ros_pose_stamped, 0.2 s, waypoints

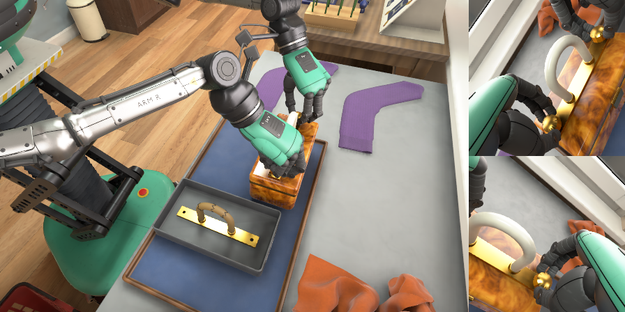R 637 -15 845, 0 1 -100, 100 -10 0, 17, tips 14 31 124, 24 61 125, 6 63 125, -10 41 58, -21 40 54. L 652 140 845, 0 1 -100, -77 63 1, 17, tips 16 -32 123, 23 -64 125, 5 -63 124, -10 -41 59, -21 -40 54. Camera 662 -340 1270, -20 60 -78, 96 29 -3
right_pose: {position: {x: 0.6365, y: -0.0148, z: 0.8455}, orientation: {x: -0.741, y: -0.672, z: -0.005, w: 0.006}}
right_gripper: {position: 0.0166}
right_thumb: {thumb_x: 0.0141, thumb_y: 0.0306, thumb_z: 0.1239}
right_index: {index_x: 0.0238, index_y: 0.0613, index_z: 0.1249}
right_middle: {middle_x: 0.0060, middle_y: 0.0633, middle_z: 0.1248}
right_ring: {ring_x: -0.0095, ring_y: 0.0407, ring_z: 0.0584}
right_little: {little_x: -0.0213, little_y: 0.0402, little_z: 0.0537}
left_pose: {position: {x: 0.6520, y: 0.1400, z: 0.8447}, orientation: {x: -0.429, y: 0.903, z: 0.004, w: 0.002}}
left_gripper: {position: 0.0166}
left_thumb: {thumb_x: 0.0161, thumb_y: -0.0316, thumb_z: 0.1234}
left_index: {index_x: 0.0232, index_y: -0.0637, index_z: 0.1249}
left_middle: {middle_x: 0.0054, middle_y: -0.0627, middle_z: 0.1237}
left_ring: {ring_x: -0.0097, ring_y: -0.0405, ring_z: 0.0589}
left_little: {little_x: -0.0211, little_y: -0.0398, little_z: 0.0536}

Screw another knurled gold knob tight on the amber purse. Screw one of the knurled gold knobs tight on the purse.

right_pose: {position: {x: 0.6364, y: -0.0140, z: 0.8460}, orientation: {x: -0.871, y: -0.492, z: -0.003, w: 0.001}}
right_gripper: {position: 0.0019}
right_thumb: {thumb_x: 0.0179, thumb_y: 0.0506, thumb_z: 0.1169}
right_index: {index_x: 0.0222, index_y: 0.0531, index_z: 0.1223}
right_middle: {middle_x: 0.0059, middle_y: 0.0525, middle_z: 0.1210}
right_ring: {ring_x: -0.0096, ring_y: 0.0414, ring_z: 0.0569}
right_little: {little_x: -0.0213, little_y: 0.0412, little_z: 0.0517}
left_pose: {position: {x: 0.6519, y: 0.1391, z: 0.8451}, orientation: {x: -0.290, y: 0.957, z: 0.001, w: 0.002}}
left_gripper: {position: 0.0017}
left_thumb: {thumb_x: 0.0160, thumb_y: -0.0496, thumb_z: 0.1174}
left_index: {index_x: 0.0218, index_y: -0.0533, index_z: 0.1220}
left_middle: {middle_x: 0.0061, middle_y: -0.0551, middle_z: 0.1209}
left_ring: {ring_x: -0.0098, ring_y: -0.0412, ring_z: 0.0573}
left_little: {little_x: -0.0207, little_y: -0.0398, little_z: 0.0529}
